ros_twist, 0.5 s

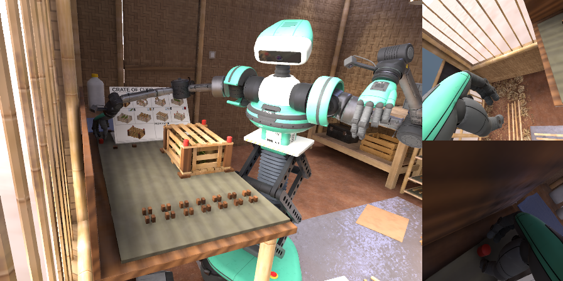R 508 -695 52, 0 -2 -100, 9 -100 2, 38, tips 15 20 125, 24 73 125, 6 73 125, -10 40 66, -21 39 60. L 388 407 333, 0 0 -100, -100 1 0, 25, tips 15 -27 125, 23 -67 125, 7 -66 126, -10 -40 66, -21 -39 59. Base. Camera 1166 537 512, -74 -59 -32, -64 76 8

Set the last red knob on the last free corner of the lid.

right_twist: {linear: {x: 0.000, y: -0.002, z: -0.045}, angular: {x: 0.00, y: 0.00, z: 0.00}}
right_gripper: {position: 0.038}
right_thumb: {thumb_x: 0.000, thumb_y: 0.000, thumb_z: 0.000}
right_index: {index_x: 0.000, index_y: 0.000, index_z: 0.000}
right_middle: {middle_x: 0.000, middle_y: 0.000, middle_z: 0.000}
right_ring: {ring_x: 0.000, ring_y: 0.000, ring_z: 0.000}
right_little: {little_x: 0.000, little_y: 0.000, little_z: 0.000}
left_twist: {linear: {x: 0.000, y: 0.000, z: 0.000}, angular: {x: 0.00, y: 0.00, z: 0.00}}
left_gripper: {position: 0.024}
left_thumb: {thumb_x: 0.000, thumb_y: 0.000, thumb_z: 0.000}
left_index: {index_x: 0.000, index_y: 0.000, index_z: 0.000}
left_middle: {middle_x: 0.000, middle_y: 0.000, middle_z: 0.000}
left_ring: {ring_x: 0.000, ring_y: 0.000, ring_z: 0.000}
left_little: {little_x: 0.000, little_y: 0.000, little_z: 0.000}
cmd_vel: {linear: {x: 0.000, y: 0.000}, angular: {z: 0.000}}
